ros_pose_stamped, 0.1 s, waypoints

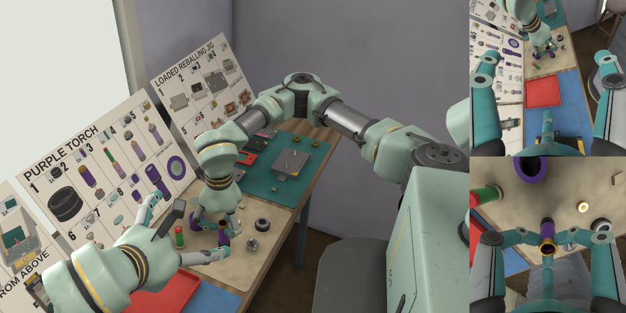R 449 -222 61, -2 -2 -100, -94 -35 3, 22, tips 0 -19 130, 17 9 131, -17 10 131. L 450 23 282, -3 -80 -60, -100 0 5, 142, tips 0 82 147, 71 -41 147, -71 -41 147. Camera 233 420 794, 22 -76 -61, -96 -27 -1
right_pose: {position: {x: 0.4493, y: -0.2219, z: 0.0610}, orientation: {x: 0.822, y: -0.569, z: -0.004, w: 0.014}}
right_gripper: {position: 0.0221}
right_thumb: {thumb_x: 0.0000, thumb_y: -0.0188, thumb_z: 0.1301}
right_index: {index_x: 0.0168, index_y: 0.0092, index_z: 0.1310}
right_middle: {middle_x: -0.0166, middle_y: 0.0097, middle_z: 0.1312}
left_pose: {position: {x: 0.4496, y: 0.0226, z: 0.2821}, orientation: {x: 0.641, y: -0.622, z: 0.303, w: 0.332}}
left_gripper: {position: 0.1421}
left_thumb: {thumb_x: 0.0000, thumb_y: 0.0820, thumb_z: 0.1466}
left_index: {index_x: 0.0711, index_y: -0.0410, index_z: 0.1465}
left_middle: {middle_x: -0.0711, middle_y: -0.0410, middle_z: 0.1465}

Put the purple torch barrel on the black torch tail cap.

right_pose: {position: {x: 0.4487, y: -0.2227, z: 0.0563}, orientation: {x: 0.574, y: -0.818, z: 0.003, w: 0.017}}
right_gripper: {position: 0.0076}
right_thumb: {thumb_x: 0.0000, thumb_y: -0.0037, thumb_z: 0.1200}
right_index: {index_x: -0.0055, index_y: -0.0004, index_z: 0.1141}
right_middle: {middle_x: 0.0014, middle_y: -0.0063, middle_z: 0.1151}
left_pose: {position: {x: 0.4502, y: 0.0223, z: 0.2818}, orientation: {x: 0.641, y: -0.622, z: 0.303, w: 0.332}}
